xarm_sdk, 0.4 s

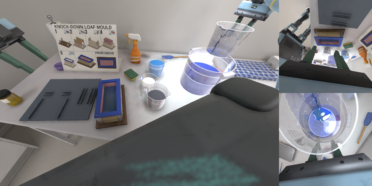R 391 -685 293, -4 21 -98, 100 8 -2, 35. L 540 159 298, -28 -45 -85, 84 -54 1, 59. Base. Head -26 52. Camera 120 -33 504, 56 -27 -78, -44 -90 0
right.set_servo_cartesian([390.8, -685.3, 292.8, -178.9, -12.5, 94.5])
right.set_gripper_position(272)
left.set_servo_cartesian([540.3, 159.2, 297.6, 179.5, 32.1, 57.3])
left.set_gripper_position(456)
base.move(0.0, 0.0, 0.0)
head.move(-25.8, 51.7)

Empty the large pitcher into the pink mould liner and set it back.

right.set_servo_cartesian([390.7, -685.0, 293.6, -178.9, -12.6, 94.5])
right.set_gripper_position(197)
left.set_servo_cartesian([540.1, 159.2, 299.8, 179.5, 32.1, 57.3])
base.move(0.0, -0.1, 0.0)
head.move(-25.7, 51.7)
